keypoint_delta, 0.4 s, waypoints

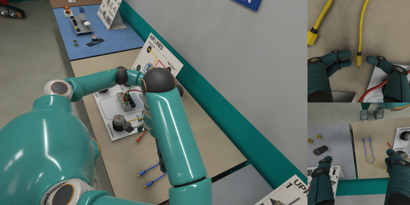R 26 507 335, 0 100 0, -41 0 91, 126, tips 0 -75 146, 12 74 147, -12 74 147. L 148 880 741, 0 100 0, -86 0 -51, 31, tips 0 24 130, 12 -24 131, -12 -23 131. Base. Camera 1668, 4 70 71, 100 -6 0

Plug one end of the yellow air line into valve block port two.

R500500500 L500507500504500502496500497t500499500i500502500m500502500 B500500500
